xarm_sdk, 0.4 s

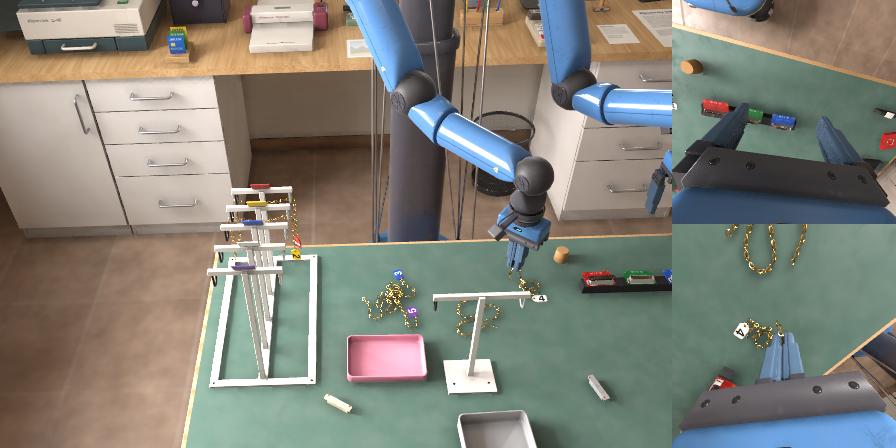R 502 103 55, 2 -1 -100, -70 -72 -1, 5. L 464 432 155, 0 0 -100, 0 100 0, 94. Base. Camera 1489 -307 1055, -75 3 -66, 6 100 -3
right.set_servo_cartesian([501.7, 102.9, 54.8, -179.6, -1.3, -44.1])
right.set_gripper_position(43)
left.set_servo_cartesian([464.2, 432.3, 154.6, -180.0, 0.0, -180.0])
left.set_gripper_position(850)
base.move(0.0, 0.0, 0.0)

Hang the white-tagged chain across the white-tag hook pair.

right.set_servo_cartesian([515.3, 103.0, 139.1, -175.8, -6.2, -50.0])
right.set_gripper_position(4)
left.set_servo_cartesian([464.3, 432.4, 154.5, -180.0, 0.0, -180.0])
base.move(0.0, 0.1, 0.0)
